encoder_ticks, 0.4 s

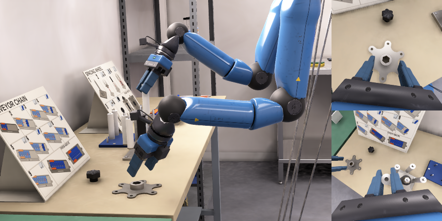R joints -15 15 112 14 -90 162, 582 -22 249, 50 39 -78, 61 -79 0, 22. L joints 22 0 99 29 -78 126, 523 284 70, 50 -30 -81, -51 -86 0, 61. Torso joints 796. Base. Camera 145 1691 517, 20 -96 -19, -98 -20 -5
1873,2220,3325,2206,1019,3895,22,2301,2051,3173,2374,1165,3484,61,796,0,0,2048

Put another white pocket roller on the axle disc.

1872,2201,3294,2205,1068,3883,10,2300,2051,3173,2374,1165,3484,61,796,0,0,2048
